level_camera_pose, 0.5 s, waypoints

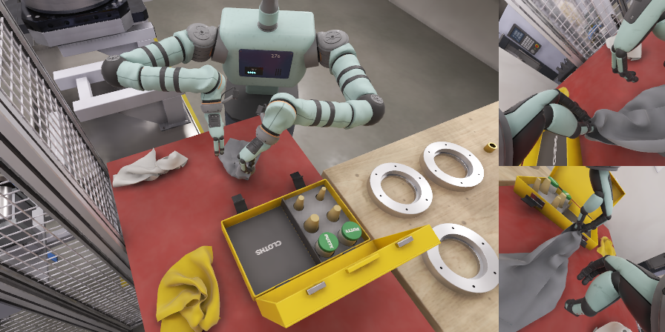R -75 716 602, 1 100 0, 12 0 -99, 38, tips 13 14 104, 18 64 105, 4 65 105. L 16 690 498, 0 100 0, 76 -1 65, 0, tips 14 -31 105, 17 -43 105, 3 -39 105. Base. Camera 792, 2 81 59, 100 -3 0
R481679400501600500512500401038t500500500i500500500m500500500 L504672375500600500576499565000t500500500i500500500m500500500 B500500500

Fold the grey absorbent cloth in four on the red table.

R484690402500600500512500401038 Lt502469485i499517491m501509494
